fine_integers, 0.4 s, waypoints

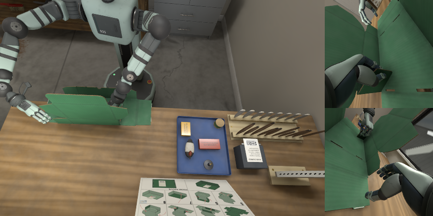R 646 -187 869, 12 31 -94, 36 87 33, 57, tips 12 4 105, 18 74 105, 4 74 105, -10 75 102. L 557 130 856, 16 11 -98, -66 75 -3, 0, tips 13 -33 102, 17 -42 105, 3 -41 102, -10 -40 101. Base. Camera 839 397 1687, -42 -1 -91, -20 98 7
64590,-18650,86863,5929,29874,5092,5750,1223,434,10463,1758,7441,10526,353,7447,10514,-1030,7470,10212,55678,12960,85637,-10537,27556,599,0,1342,-3281,10242,1741,-4208,10452,280,-4104,10247,-961,-4010,10066,0,0,0

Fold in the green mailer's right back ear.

66081,-14167,86109,6052,29758,5282,5801,1256,495,10436,1765,7513,10546,377,7466,10495,-1027,7488,10213,55499,12939,84514,-10518,27721,652,0,1869,-6654,8057,1529,-1977,9064,406,-3419,9852,-937,-3848,9996,-5,-6,-5
